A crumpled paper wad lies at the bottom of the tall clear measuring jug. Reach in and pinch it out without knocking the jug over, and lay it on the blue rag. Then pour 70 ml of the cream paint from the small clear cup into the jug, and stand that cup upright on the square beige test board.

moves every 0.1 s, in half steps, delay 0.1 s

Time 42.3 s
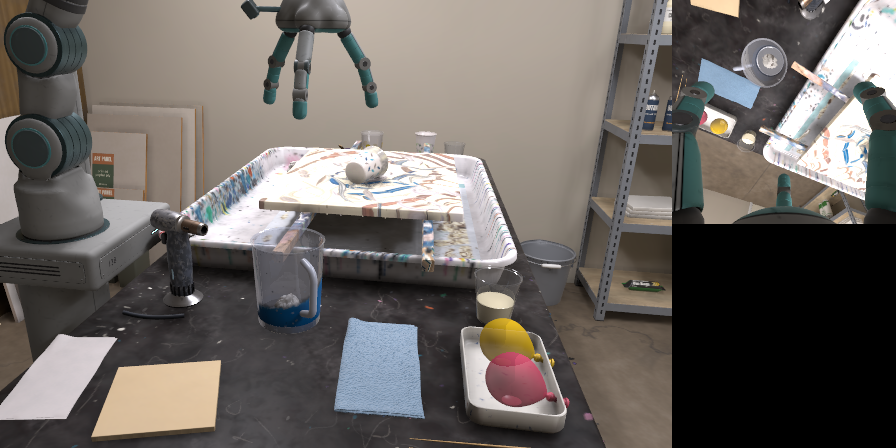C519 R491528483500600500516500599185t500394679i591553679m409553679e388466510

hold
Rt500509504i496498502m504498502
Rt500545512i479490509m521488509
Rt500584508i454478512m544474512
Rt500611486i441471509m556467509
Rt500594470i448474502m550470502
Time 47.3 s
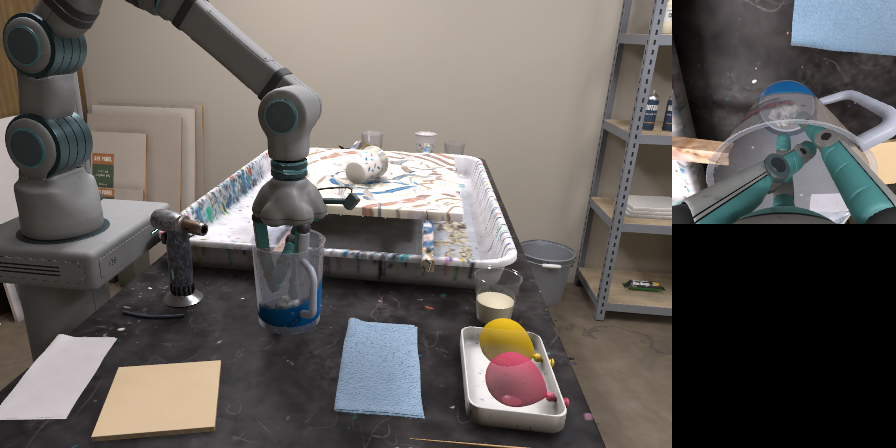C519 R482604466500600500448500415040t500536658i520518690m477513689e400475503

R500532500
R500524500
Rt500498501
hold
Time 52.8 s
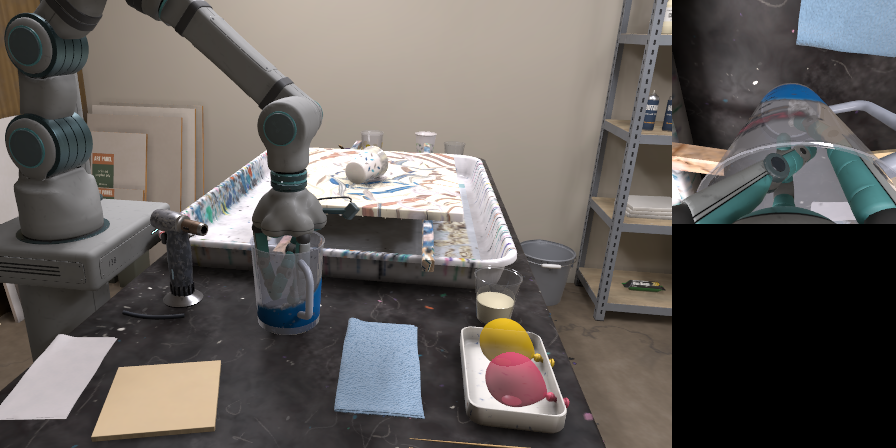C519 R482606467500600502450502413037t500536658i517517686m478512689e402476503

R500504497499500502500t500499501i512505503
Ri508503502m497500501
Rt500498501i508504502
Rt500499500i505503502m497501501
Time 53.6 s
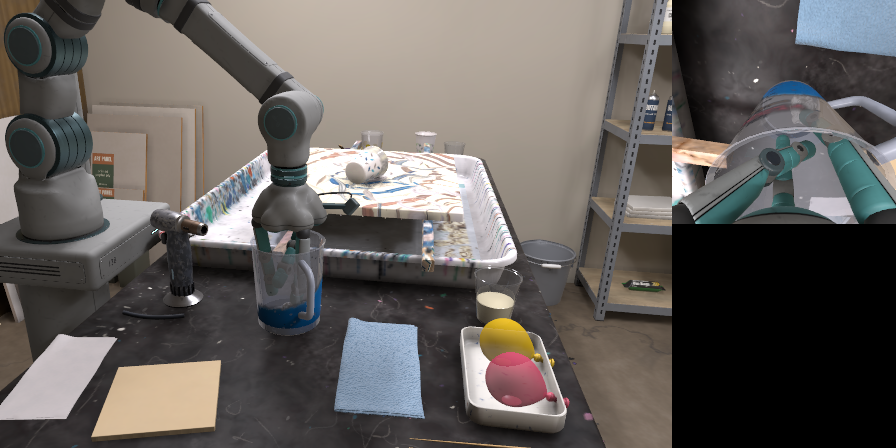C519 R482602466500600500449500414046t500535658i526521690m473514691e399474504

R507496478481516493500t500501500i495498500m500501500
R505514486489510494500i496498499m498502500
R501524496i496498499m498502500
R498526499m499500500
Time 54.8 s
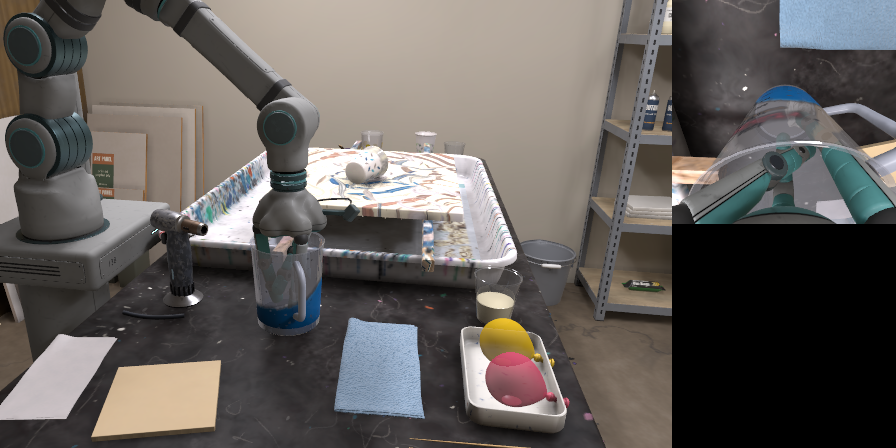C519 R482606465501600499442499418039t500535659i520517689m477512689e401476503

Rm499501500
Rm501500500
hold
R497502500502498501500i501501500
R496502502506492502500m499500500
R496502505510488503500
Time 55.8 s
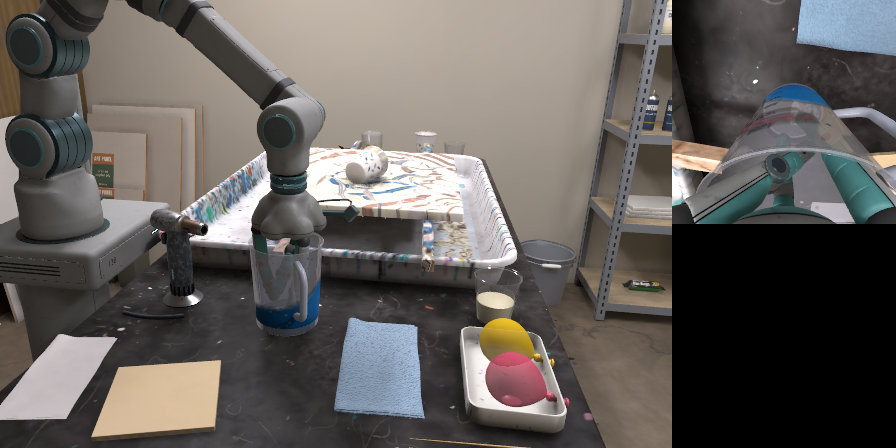C519 R481606467498600506452505412040t500536658i520518690m476513690e403476501

R498500506510486500500m501500500
R498500506509486502500
R499498507510486500500i502500500
R498494506508488499500
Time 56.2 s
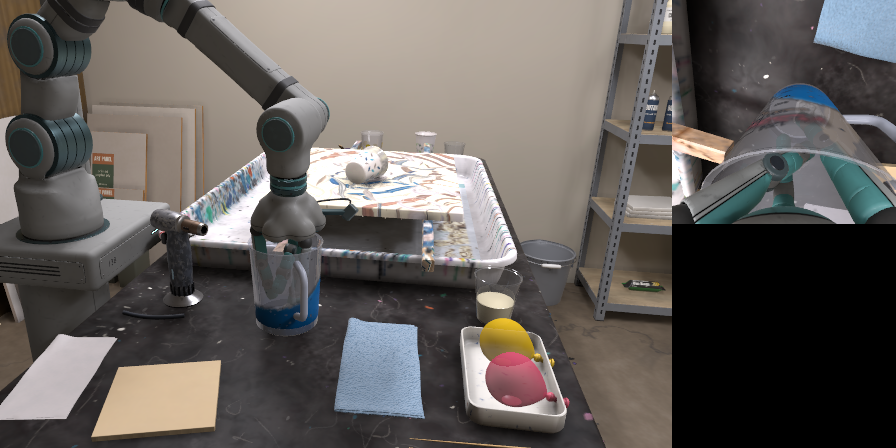C519 R481606469497599513462511408040t500536658i520518690m476513690e404477500

R498484503i503501500
R500476500499502502500
R502470494494512501500
R505472491490518500500i500501500
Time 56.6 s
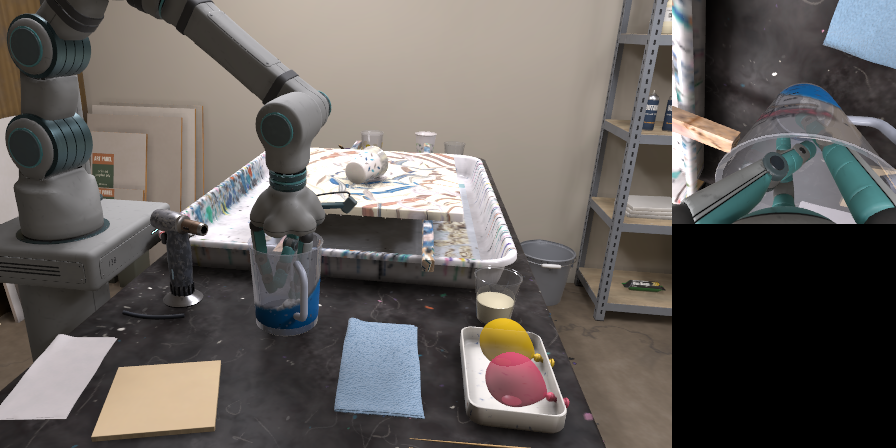C519 R480602469497599514463512408041t500536658i522518689m476513690e402476501

R505476486484524498500i499500500
R505486486484522498500
R503492492
hold
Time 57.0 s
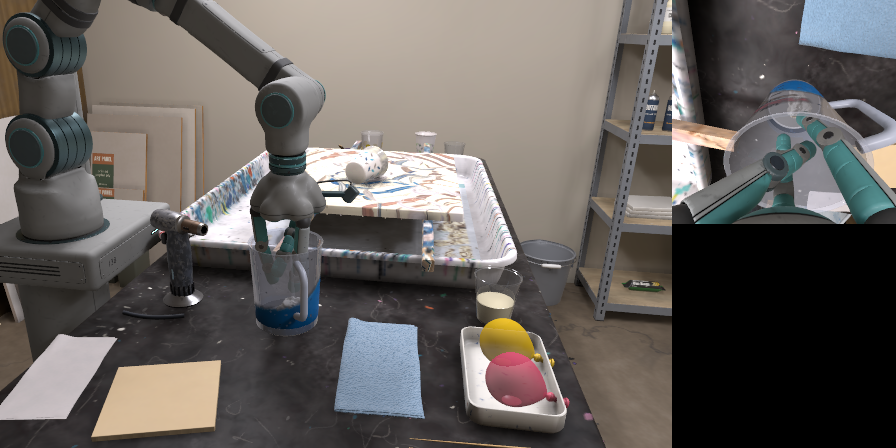C519 R482598466499600505450504414041t500536658i521518689m476513690e398474503

hold
R502504494496512495500
R509510489491524488500
R509514489491524488500
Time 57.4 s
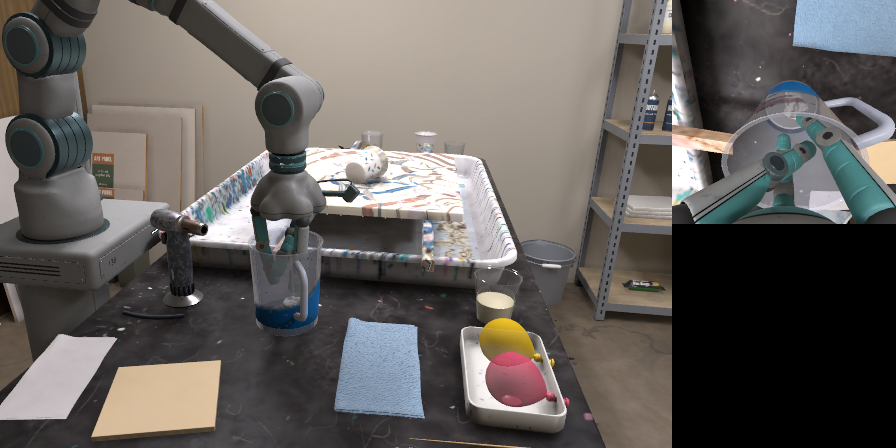C519 R482599465502600503444503417041t500536658i521518689m476513690e397473503

R505520494493518492500
R502526497495510496500
R501528498
R500530500
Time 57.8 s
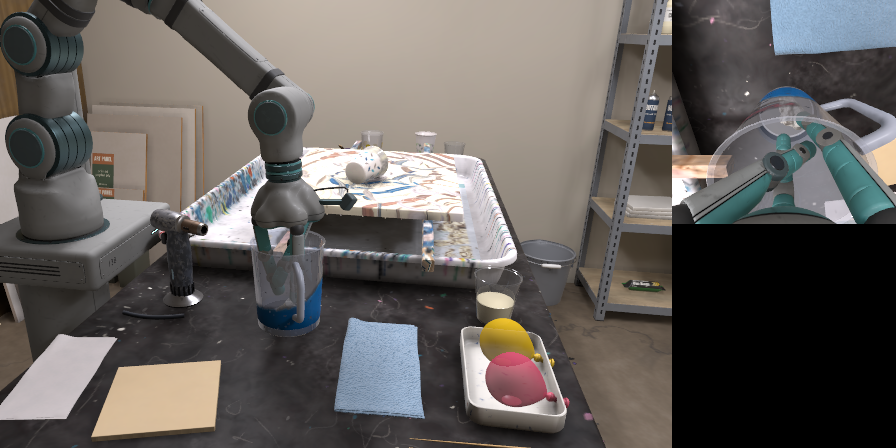C519 R484603464507600498436503424041t500536658i521518689m476513690e397474504

R500528500
R498518499m500499500
R496514499500500500500
R496514502
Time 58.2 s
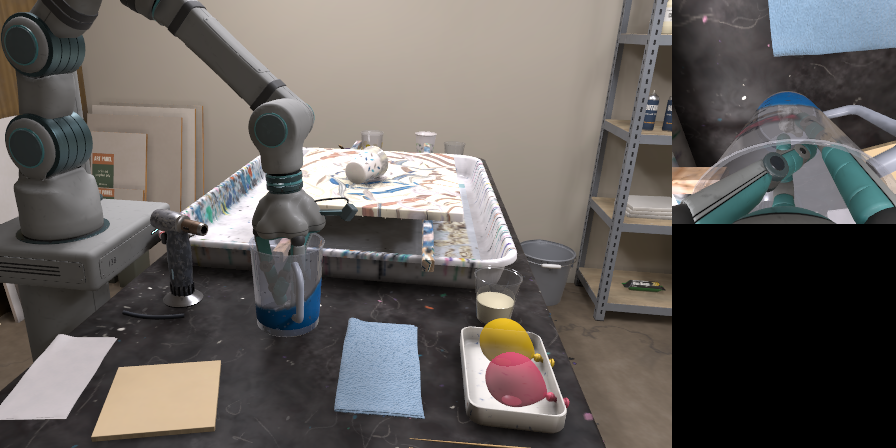C519 R484607463508600498436504424039t500536658i518517689m477512690e399475503

Rt500499501
Ri501500500m502500499
Rt500495503i472481484m532482482
Rt500483508i439459416m565463413
Rt500471509i463474355m539480353
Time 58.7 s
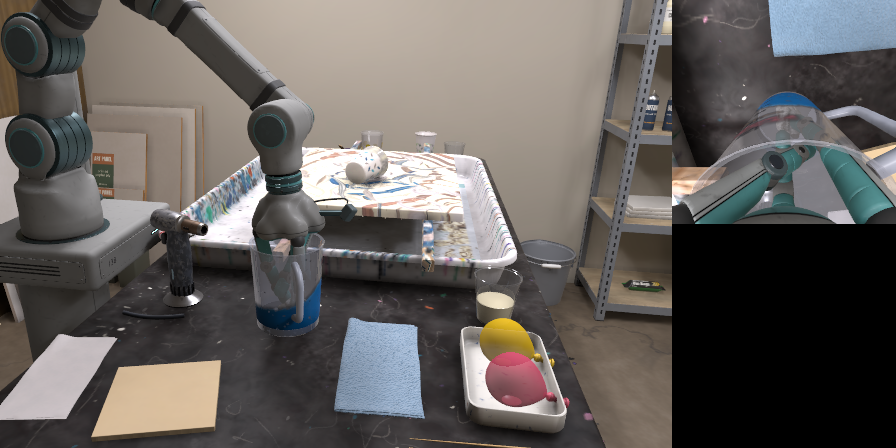C519 R484607463508600498436504424015t500532660i504504681m497486674e399475503

Rt500466507i497498346m501517352
Rt500464514i511508364m481529379
Rt500465522i512511368m482531386
Rt500460530i522518367m472535384
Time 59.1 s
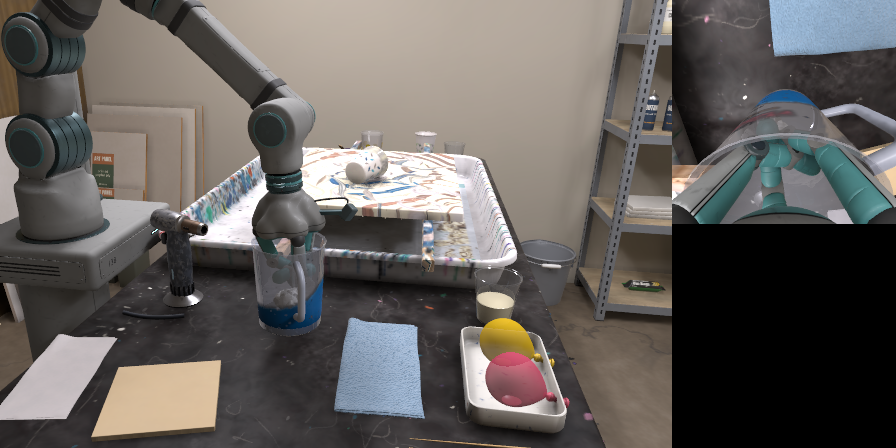C519 R484606463508600499436504424034t500534632i487490659m514473640e399475503

Rt500455535i530522367m462540384
Rt500447542i532524365m464539384
Rt500441546m464537384
Rt500439547m461537386
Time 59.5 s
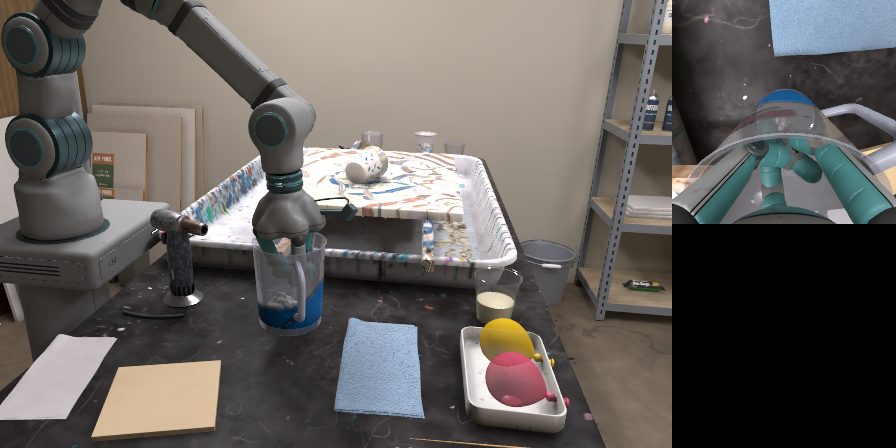C519 R484606463508600499436504424033t500533626i487490659m514474640e399475503

Rt500438547i532524366m463536385
Ri532525366m464534386
Rm460535387
Rt500438546i533525367m463534387
Rm463531387
Rt500439545m460532388
Rt500439544i533526368m462531388
Rm462529389
Rt500440544m459529390
R494514501m461528390
R496496502t500441544i534527369m461526390
R496472502m458528392
R496458502499504507500i534527370m461528391
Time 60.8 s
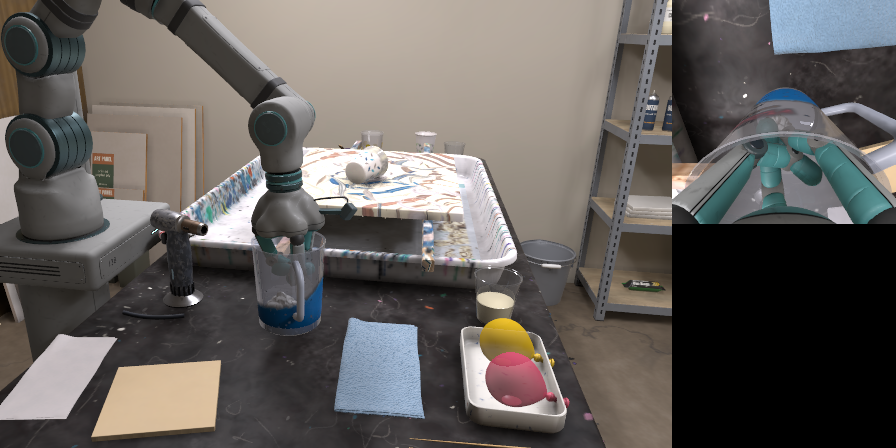C519 R483605464507600499435503424032t500531622i487490659m514473640e399475503

R495460504503506515500t500460540i524518371m476526390
R495478504503504512500t500468537i520514374m480528392
R499492502502502504500t500470536i519513375m481527392
Rt500475533i522509377m486525394
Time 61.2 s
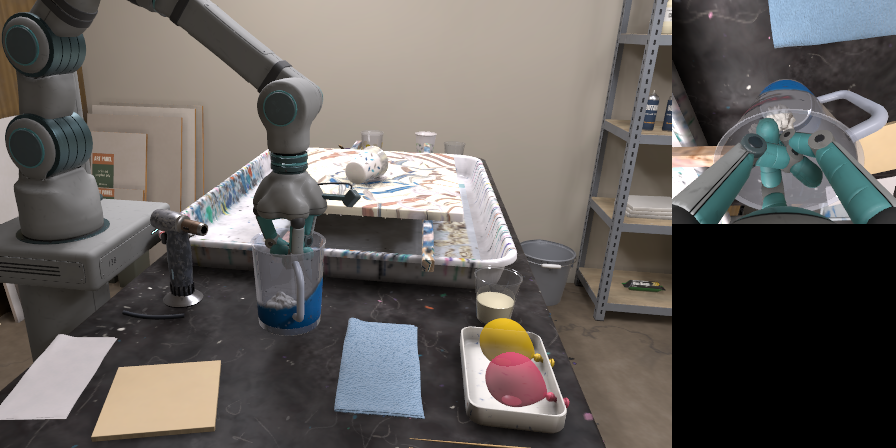C519 R482598464500600500433500426034t500532621i483494655m515474639e398474503

Rm482527393
Rt500476533i522506380m492522397
Rt500486530i506494393m505513406
Rt500492535i491485428m518502445
